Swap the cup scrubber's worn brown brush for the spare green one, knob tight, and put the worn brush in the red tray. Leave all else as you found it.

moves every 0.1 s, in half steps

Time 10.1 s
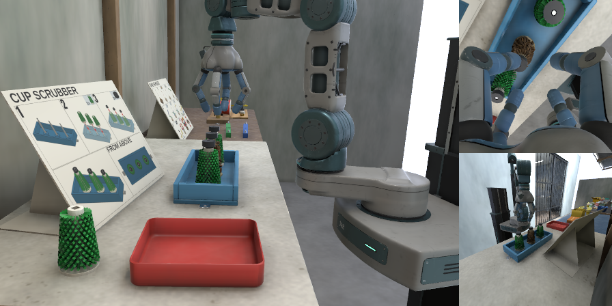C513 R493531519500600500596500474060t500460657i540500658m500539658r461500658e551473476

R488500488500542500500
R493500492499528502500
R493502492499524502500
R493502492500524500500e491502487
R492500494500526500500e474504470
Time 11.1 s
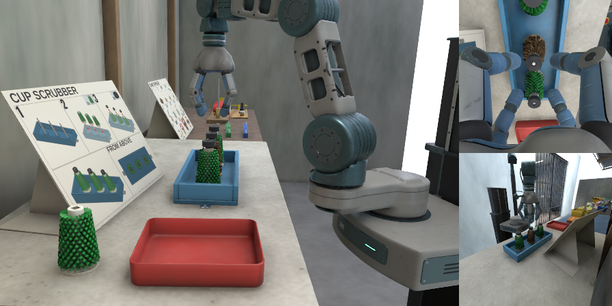C513 R488533514500600499566499425060t500460657i540500658m500539658r460500658e538477464

R489530486502542501500
R493534492503526499500
R497536497
R501524498500502500500e488520497
R501508498500500500500
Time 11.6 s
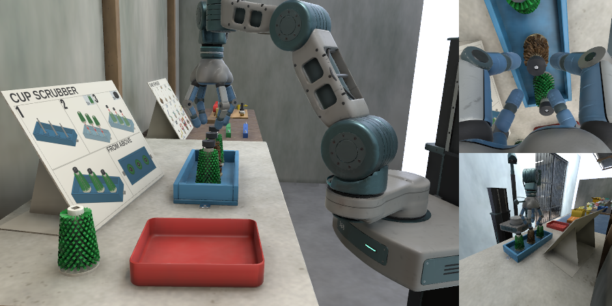C513 R487540513500600500553500415060t500460657i540500658m500540658r460500658e534484461

R498502499
hold
R500502500t500501500i499500500m500499500r501500500
R502508501t500507498i488500497m500488497r512500497
R503518503t500504500i496500500m500496500r504500500
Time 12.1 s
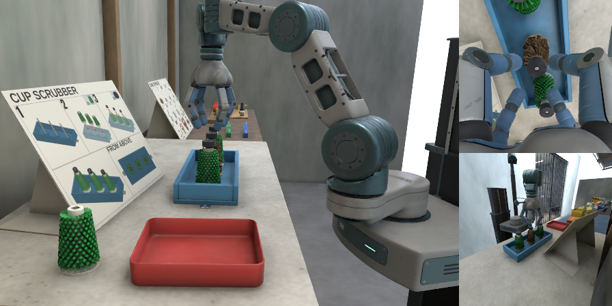C513 R487541513500600500553500415051t500464657i534500657m500534657r466500657e533484461

R502532505t500509498i486500496m500486496r514500496
R504540506t500499500i500500501m500500501r500500501e486542502
R505536504t500498501i504500501m500504501r496500501
R503524503
R502512501
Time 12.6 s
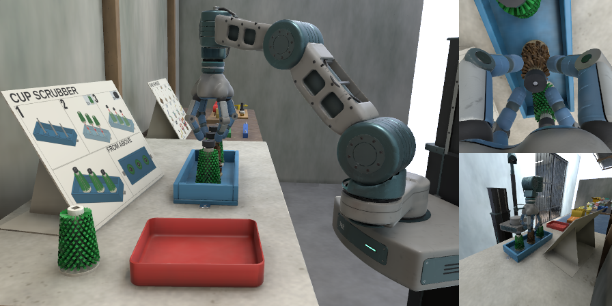C513 R488549514500600500553500415050t500465657i534500657m500534657r466500657e531493462

hold
hold
Rt500501500i499500500m500499500r501500500
Rt500512500i489500500m500489500r511500500
Rt500512500
Rt500511500i488500500m500488500r512500500e493502501
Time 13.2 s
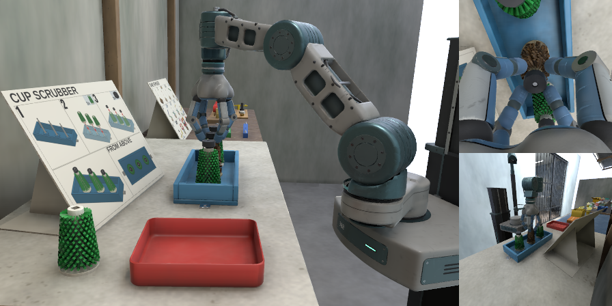C513 R488549514500600500553500415035t500474658i528500657m500528657r472500657e531493462

Rt500507497i489500496m500489496r511500496
R497500501t500516491i476500487m500476487r525500487
R500498500500496500500t500519490i473500484m500472484r528500484
R500496500500488500500t500514493i480500489m500480489r521500489
R500496500500472500500t500514493i479500489m500478488r522500488
